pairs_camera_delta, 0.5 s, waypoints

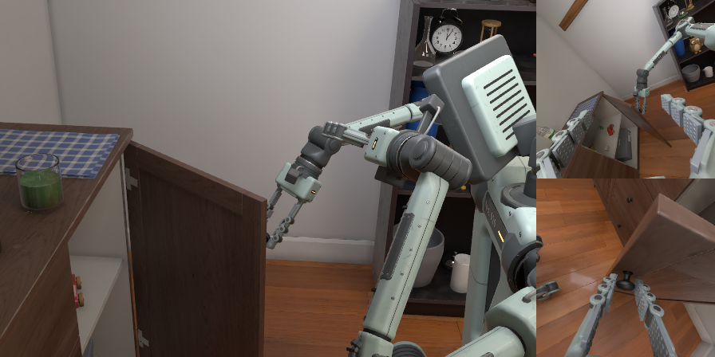R -5 124 1512, -52 85 6, -74 -49 46, 33. L 148 -57 1102, -29 -16 95, 89 31 32, 116. Camera 1454, 2 -89 -45

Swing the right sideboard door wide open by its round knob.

R: position x=+61 y=-48 z=+100 rotation rx=+5.0 ry=-12.0 rz=-9.5 grip=-33 | L: position x=+0 y=+0 z=+0 rotation rx=-0.1 ry=-0.1 rz=+0.0
